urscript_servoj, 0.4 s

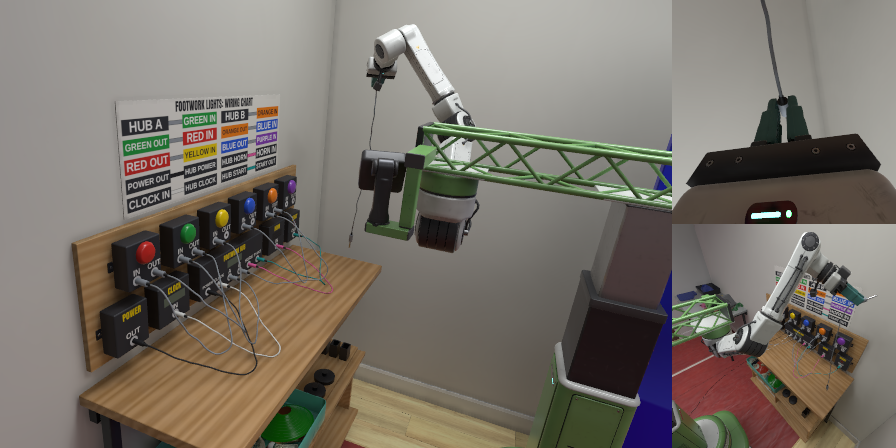R joints 88 120 -45 65 -124 97 -144, 687 -490 716, 36 -79 -50, 91 41 0, 14. Torso joints 415. Base. Camera 210 1095 753, 32 -89 -33, -92 -37 9
servoj([1.5440, 2.0918, -0.7900, 1.1371, -2.1567, 1.7010, -2.5188])
rq_move(218)
set_torso([0.415])
set_base([0.000, 0.000, 0.0000])

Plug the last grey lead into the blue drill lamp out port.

rq_move(254)
